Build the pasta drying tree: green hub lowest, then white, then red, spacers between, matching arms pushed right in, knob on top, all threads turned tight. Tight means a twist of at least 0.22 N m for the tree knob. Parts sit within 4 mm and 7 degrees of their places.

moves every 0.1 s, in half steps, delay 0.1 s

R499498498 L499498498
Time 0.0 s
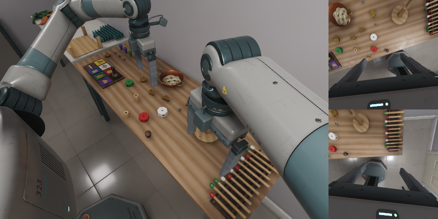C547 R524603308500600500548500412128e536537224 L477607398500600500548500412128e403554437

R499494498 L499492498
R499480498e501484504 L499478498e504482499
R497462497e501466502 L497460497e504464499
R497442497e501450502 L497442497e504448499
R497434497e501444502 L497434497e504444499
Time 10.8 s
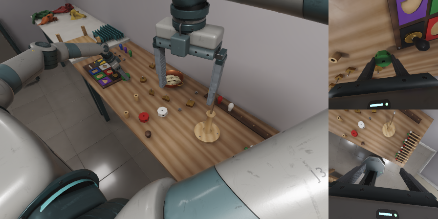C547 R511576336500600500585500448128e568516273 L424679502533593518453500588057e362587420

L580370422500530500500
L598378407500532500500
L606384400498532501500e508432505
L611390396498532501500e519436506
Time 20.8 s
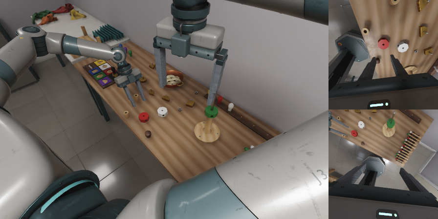C547 R511576336500600500585500448128e568516273 L452666416525593472576499565054e356576420

L374584522
L410584515
L446574509
L476552504e501522497
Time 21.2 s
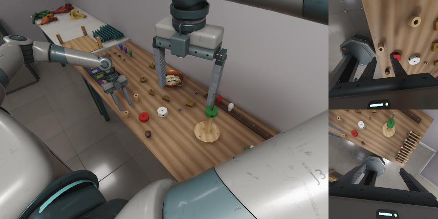C547 R511576336500600500585500448128e568516273 L435681420525593472576500565051e344582416

L494528500
L499510498
hold
hold
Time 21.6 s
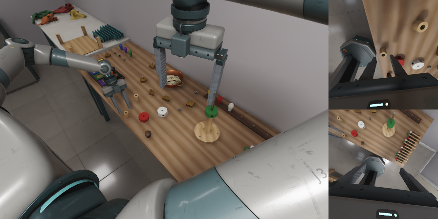C547 R511576336500600500585500448128e568516274 L434683420524593472576500565051e344584416

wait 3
L503498497
L505498496
hold
hold
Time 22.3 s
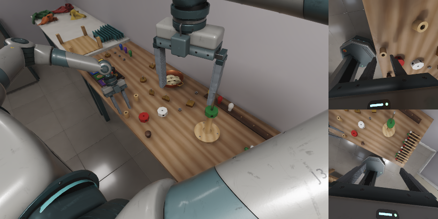C547 R511576336500600500585500448128e568516274 L435683420524593472576500565051e345584416

hold
L499500498
L499512498
L502526499
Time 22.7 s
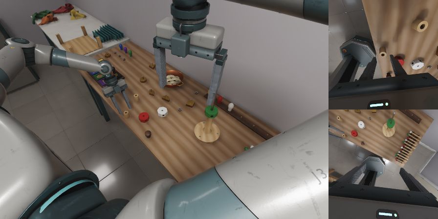C547 R511576336500600500585500448128e568516273 L435684420524593472576500565051e345584416

L502542499
L501552497
L499550498
L499540498
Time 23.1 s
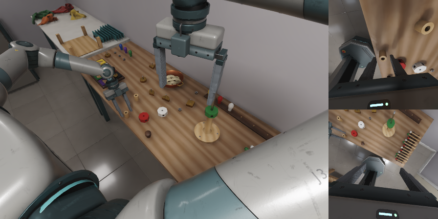C547 R511576336500600500585500448128e568516273 L435692420524593471576500565051e347588416

L499522498
L499510498
L499502496500500500500
L499500498500500500460
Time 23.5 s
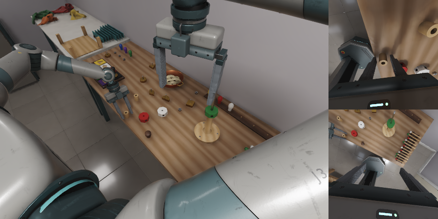C547 R511576336500600500585500448128e568516273 L435694420524593472576500565051e348590416

L499498498500500500460
L499498498500500500460
L499498498500500500471
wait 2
L501478497
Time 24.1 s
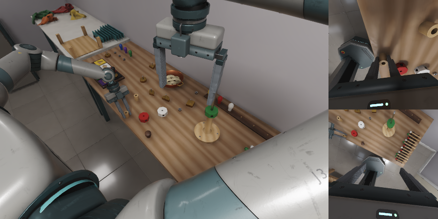C547 R511576336500600500585500448128e568516273 L435695420524593471576500565029e348590416

L507454495e499474504
L528420490e505458509
L551396484e524448515
L580376475e547444519
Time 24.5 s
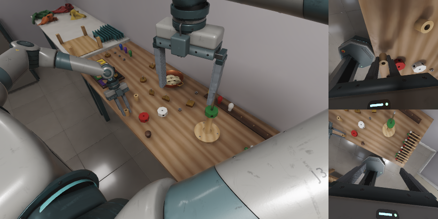C547 R511576336500600500585500448128e568516273 L439685419525593472576500565029e348585417

L600368470e565440521
R501498497 L615366465e580444520
L620368461e592444518
L626370461e601442515
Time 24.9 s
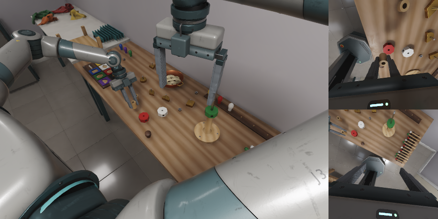C547 R511576336500600500585500448128e568516273 L456664414524593472576500565029e359575420

Re501504504 L627374458e608440510
L630376460e617442505
L630378460e618438498
L632378459
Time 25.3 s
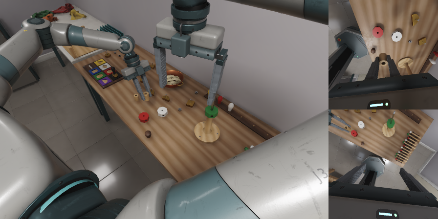C547 R511576336500600500585500448128e568516274 L477644408524593471576500565029e377565422

L634380458
L636382458
L638384457
L638388457e636446458
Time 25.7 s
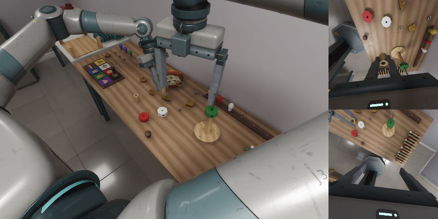C547 R511576336500600500585500448128e568516274 L499625402524593471576501565029e398556419

L639392456e640448447
L643396455e645452435
L647404453e651462422
L649424453501498497500e655478412
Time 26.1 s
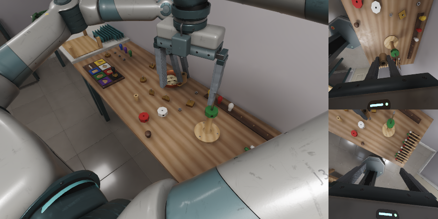C547 R511576336500600500585500448128e568516274 L525607394523593471576501565029e421547409

L647448453e653490400
L633488456
L614524463
L578546474
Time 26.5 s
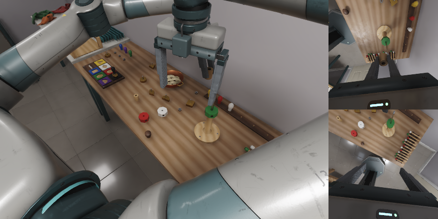C547 R512576336500600500585500448128e568516274 L545604388524593471576501565029e444547394

L542552487
L514538497
hold
hold
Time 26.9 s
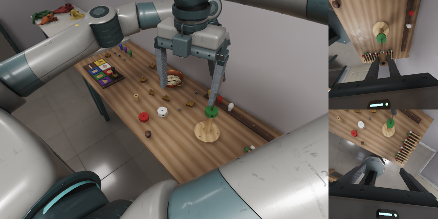C547 R511576336500600500585500448128e568516274 L550611387525593472576500565029e450552390

hold
hold
hold
hold
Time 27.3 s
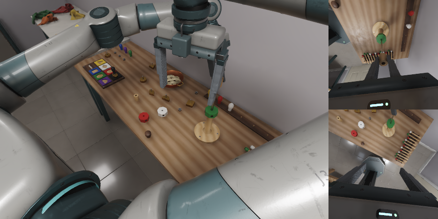C547 R512576336500600500585500448128e568516274 L551611387524593472576500565029e450552390

hold
L492498501
L491498499
hold
hold
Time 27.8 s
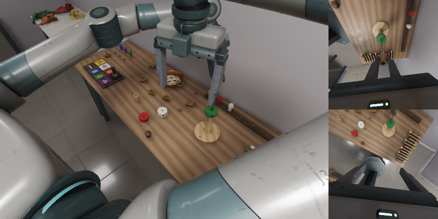C547 R511576336500600500585500448128e568516274 L550611387525593472576500565029e449552390

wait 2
L496500499
L494502500
L494504500
L496508499
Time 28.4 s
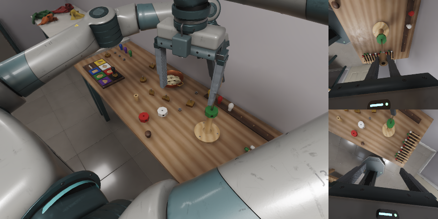C547 R512576336500600500585500448128e568516274 L550611387525593472576500565029e449552391

L496510499
L495510498
L495510498
L496510499
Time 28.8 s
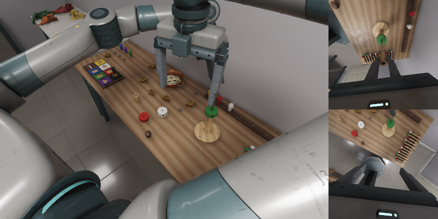C547 R512576336500600500585500448128e568516274 L550614387524593472576500565029e449554391

L496510499
L497510499
L497510499
L497510497
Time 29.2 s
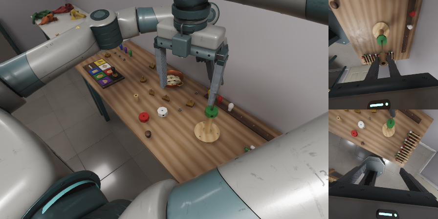C547 R511576336500600500585500448128e568516274 L550616387524593472576500565029e449555391

L495510498
L496510499
L496508499
hold
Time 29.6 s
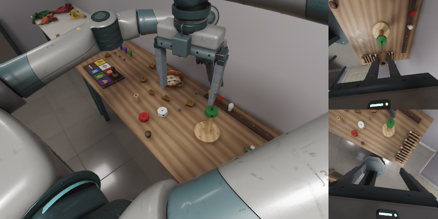C547 R511576336500600500585500448128e568516274 L550617387525593472576500565029e449556392

hold
hold
hold
L495516498
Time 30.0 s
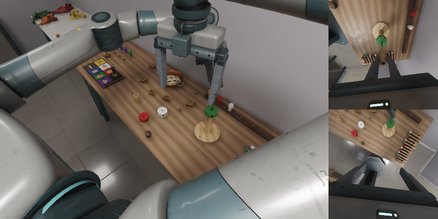C547 R512576336500600500585500448128e568516274 L550618387525593472576500565029e449556392

L495536498
L496564499e510536498
L496582499
L496594499
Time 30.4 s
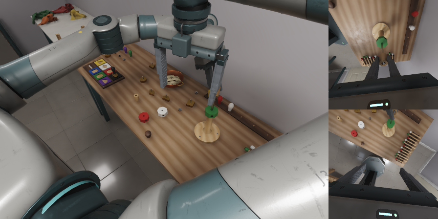C547 R511576336500600500585500448128e568516274 L550626387525593471576500565029e449560392

L496598499
L496594499
L496586499
L495566498
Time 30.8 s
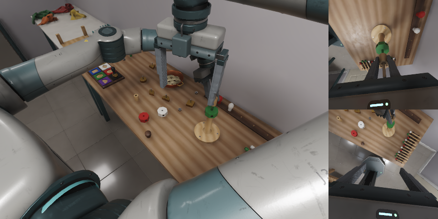C547 R512576336500600500585500448128e568516274 L550643387524593471576500565029e449570392

L496546499
L496524499
hold
hold
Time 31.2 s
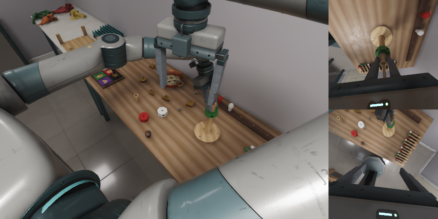C547 R511576336500600500585500448128e568516274 L550648387525593472576500565029e449574392

hold
L496498499500500500515
hold
L497496499
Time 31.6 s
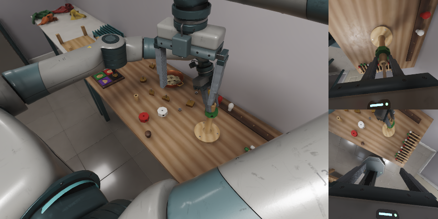C547 R511576336500600500585500448128e568516274 L550648387524593472576500565044e449574392

hold
L496494499
L485488512
L470482528500502500500e485486516
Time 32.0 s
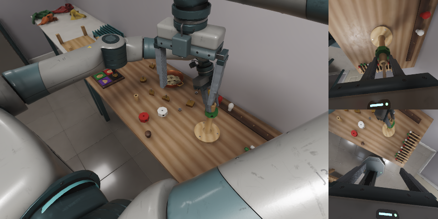C547 R512576336500600500585500448128e568516274 L550648387524593472576500565044e449574392

L442482551500506500500
L414490569500510500503
L385508582500518500500
L365528587500526500515e405520568
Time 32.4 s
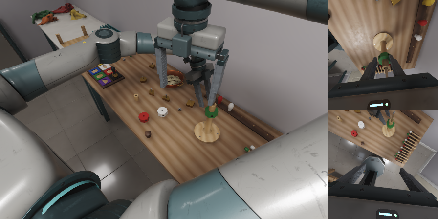C547 R511576336500600500585500448128e568516274 L536647399523593470580500560059e439572401

L357546586500532500500e405530562
L353558581500538500517e406538553
L353570576498540501500e415546541
L356580573498540501500e422552532
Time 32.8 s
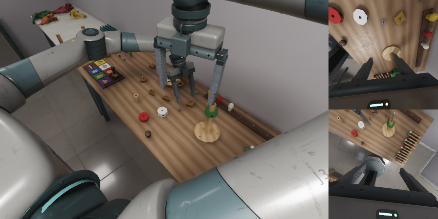C547 R511576336500600500585500448128e568516273 L513657412517593466591499542078e423576411

L361592569499538503500e435556521
L369602566501536502500e445562513
L388608555501530502500e461564503
L411606543500522500503
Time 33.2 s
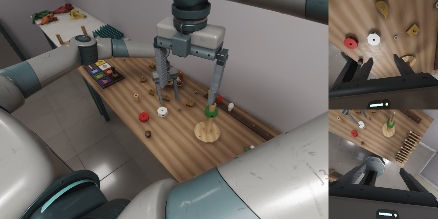C547 R511576336500600500585500448128e568516273 L495671422510593464597500526078e412585414

L444592527500514500500
L469570513
L488542502
hold
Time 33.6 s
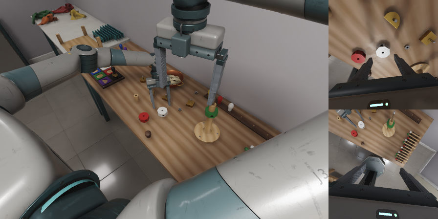C547 R511576336500600500585500448128e568516273 L488684425508592463598500520081e410594413

L497506499
hold
hold
hold
hold
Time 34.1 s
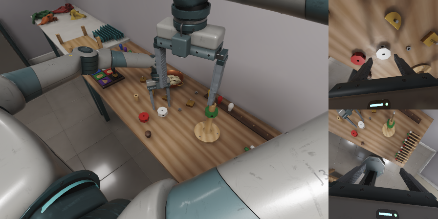C547 R511576336500600500585500448128e568516273 L488685425508593463598500520081e411594413

hold
hold
hold
L501496497
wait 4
L499510496
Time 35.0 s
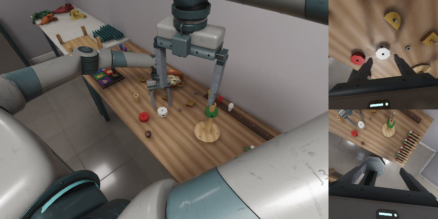C547 R511576336500600500585500448128e568516273 L488685425508593463598500520081e411594412

L499524496
L499540496
L499548498
L499546498
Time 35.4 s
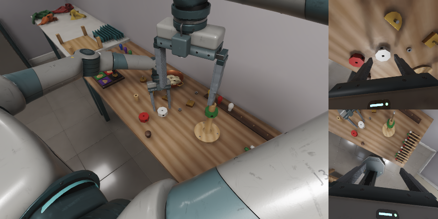C547 R511576336500600500585500448128e568516273 L488690425508592463598500520081e413598411

L497536499503500501500
L497522499
hold
hold
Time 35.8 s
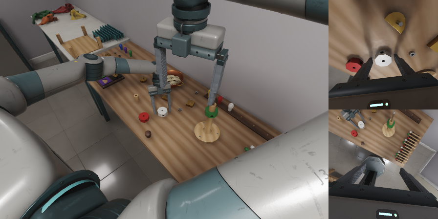C547 R511576336500600500585500448128e568516273 L488695425507593464598500520081e415601409

L497498499500500500460
L497498499500500500460
L497498497499500498460
L497498497499500498490
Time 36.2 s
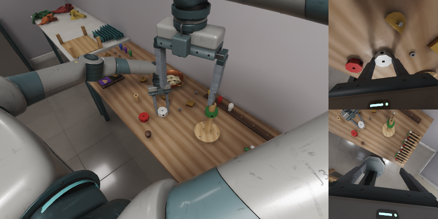C547 R511576336500600500585500448128e568516273 L488695425507593463598500520057e415601409

L497498497500500500490
L497498499500500500490
hold
hold
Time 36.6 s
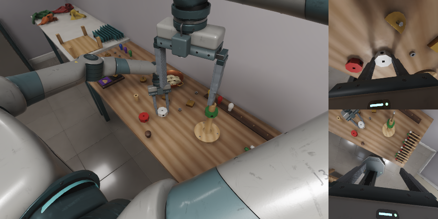C547 R511576336500600500585500448128e568516273 L488695425507593463598500520057e415601409

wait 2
L499478498
L502456495e495470510
L511418490500498500500e492446518
L521388482500494500500
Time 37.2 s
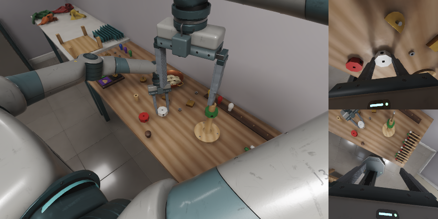C547 R511576336500600500585500448128e568516273 L489690425508593464598500521057e413597411

L537360474500490500500
L551346465500488500500
L563340456498486501500e523412505
L568340454498484501500e531410497
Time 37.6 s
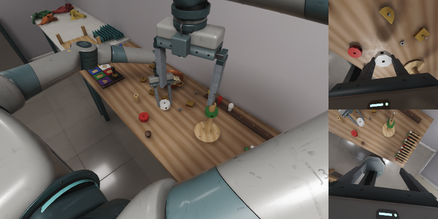C547 R511576336500600500585500448128e568516273 L495670421509593465597500526057e412583414

L573342450497484499500e540412492
L577344447499484498500
L580346446499482498500
L582348443500482500500
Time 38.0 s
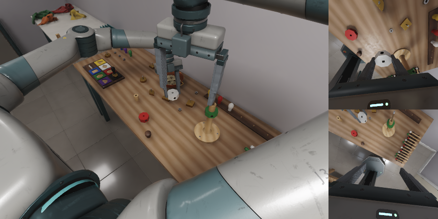C547 R511576336500600500585500448128e568516273 L508645413513593465594500534057e418569413

L583350442500482500500
L587354441500482500500e572420453
L592360437500480500500
L599368432499476498500
